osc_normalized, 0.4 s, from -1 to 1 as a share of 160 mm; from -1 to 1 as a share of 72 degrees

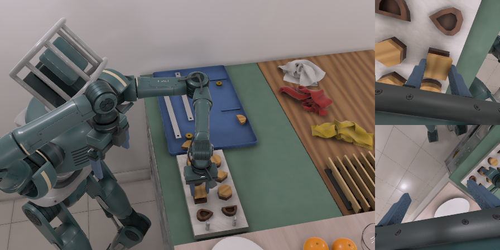R 325 -136 443, 0 0 -100, 0 100 0, 110. L 457 140 73, 0 0 -100, -78 -62 1, 43. Base. Camera 837 -689 1239, -34 65 -68, 88 47 0

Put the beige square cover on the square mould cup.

[0.000, 0.000, 0.000, 0.000, 0.000, 0.000, -1.00, 0.003, 0.007, -0.032, 0.000, 0.000, 0.000, 0.40, 0.000, 0.000, 0.000]
